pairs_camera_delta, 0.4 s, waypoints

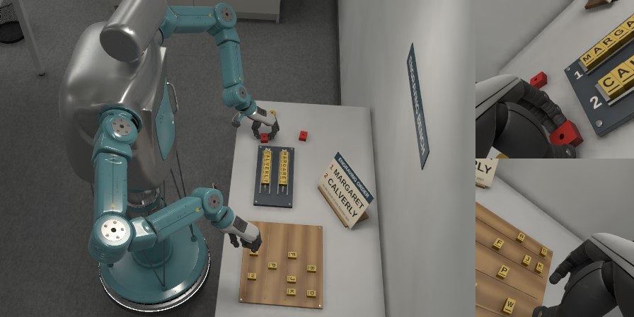R 21 249 1703, 0 64 77, 95 25 -20, 21, tips 15 22 124, 15 72 126, 6 43 74. L 98 -82 2180, 1 64 77, -100 5 -2, 24, tips 15 -26 124, 24 -65 125, 6 -65 125. Base. Camera 2446, 0 -64 -77

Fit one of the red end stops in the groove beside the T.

R: grip=-1 thumb thumb_x=+0 thumb_y=+0 thumb_z=+0 index index_x=+0 index_y=-1 index_z=+0 middle middle_x=+0 middle_y=+0 middle_z=+0 | L: position x=+1 y=-10 z=-19 grip=-18 thumb thumb_x=+1 thumb_y=-16 thumb_z=-4 index index_x=-1 index_y=+7 index_z=-2 middle middle_x=-1 middle_y=+6 middle_z=-3 | base forward=+0 left=+0 turn_left=+0.0
